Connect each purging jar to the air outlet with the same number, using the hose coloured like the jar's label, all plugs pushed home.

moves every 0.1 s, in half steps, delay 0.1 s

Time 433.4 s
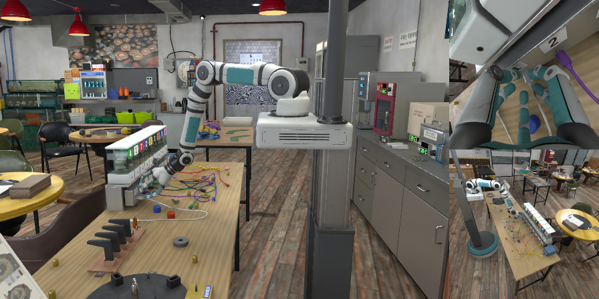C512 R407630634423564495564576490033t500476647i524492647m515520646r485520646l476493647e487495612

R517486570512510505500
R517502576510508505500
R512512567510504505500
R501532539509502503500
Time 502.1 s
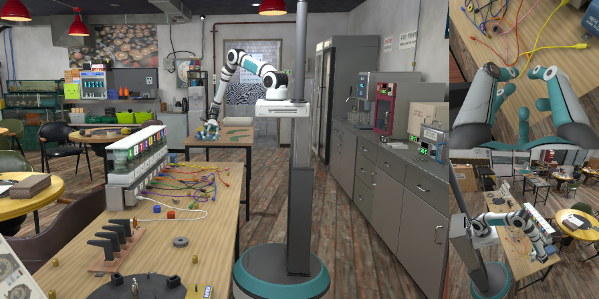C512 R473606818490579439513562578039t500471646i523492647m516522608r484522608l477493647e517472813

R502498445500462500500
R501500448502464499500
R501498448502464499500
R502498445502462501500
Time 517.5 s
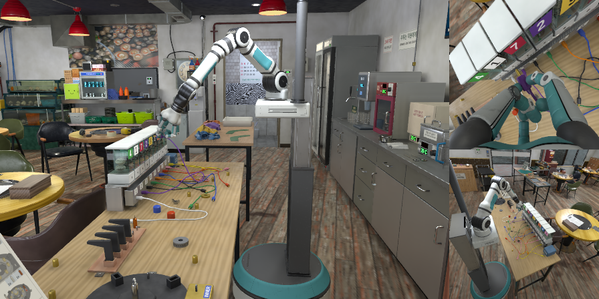C512 R419574671445584506583555491039t500528600i515499646m516522608r484522608l488499645e515455714

R492546590
R499558586
R503568570
R505574543
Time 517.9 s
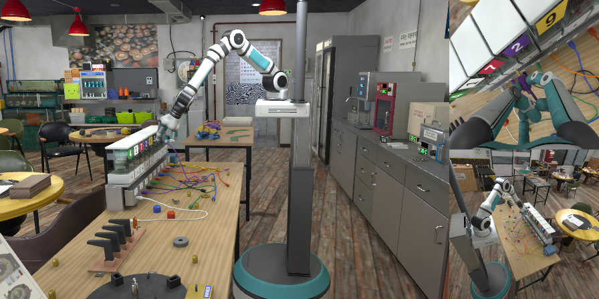C512 R416586689445584506583555492039t500528600i515499646m516522608r484522608l488499645e509458720

R505578517
R497582497
R486584488
R472570490
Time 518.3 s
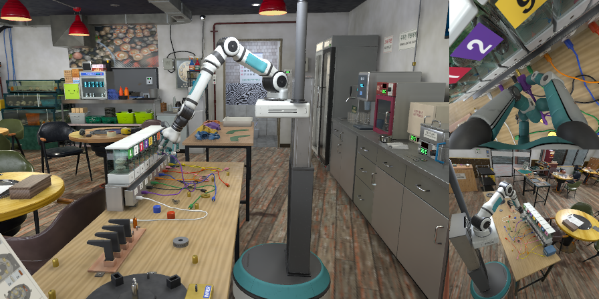C512 R416601692446584506583555492039t500528600i515499646m516522608r484522608l488499645e504467718

R463550496
R473524502
R493506504
hold
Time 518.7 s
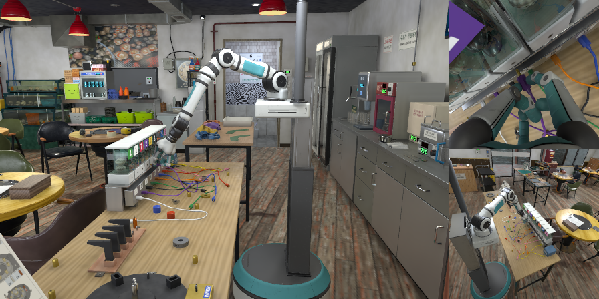C512 R409614690446584506583555492039t500528600i515499646m516522608r484522608l488499645e498480716

hold
hold
hold
hold
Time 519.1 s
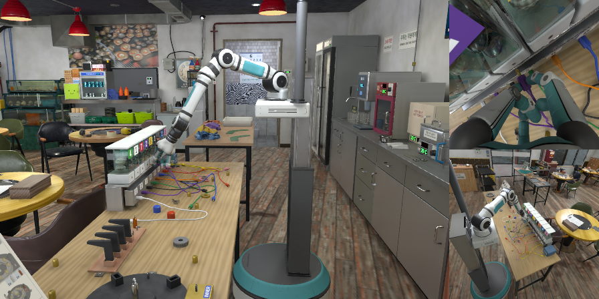C512 R409614691445584506583555492039t500528600i515499646m516522608r484522608l488499645e498480716

R497498503499500498500
R491496505498498494500
R489496505
R492498502
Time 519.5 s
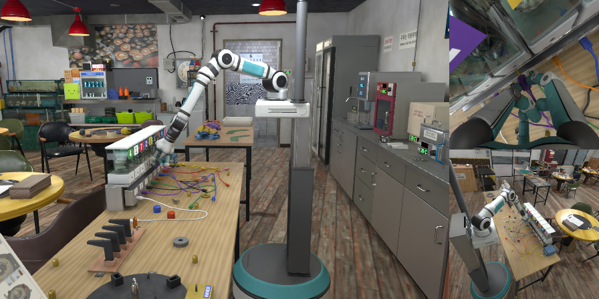C512 R407613691448585505585553492039t500528600i515499646m516522608r484522608l488499645e497480717

R494498502
R494496502
R497496503500500508500
R499496504503500516500
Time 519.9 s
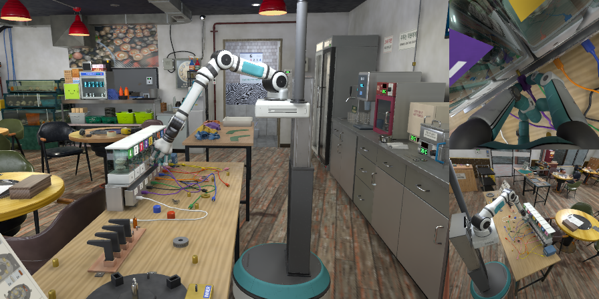C512 R405614691447585505584553492039t500528600i515499646m516522608r484522608l488499645e497481717

R499496502500500515500
R496496501
R494498502
R494498502
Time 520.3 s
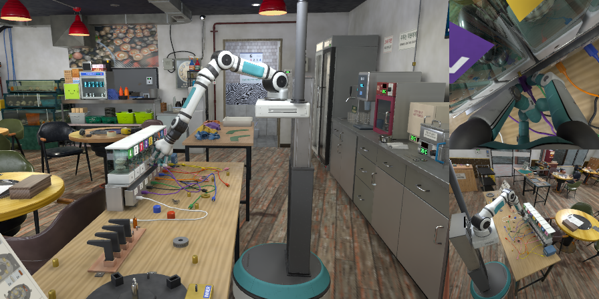C512 R405613691441580505580560492039t500528600i515501645m516522608r484522608l488501644e497482717

hold
R497496503
hold
hold
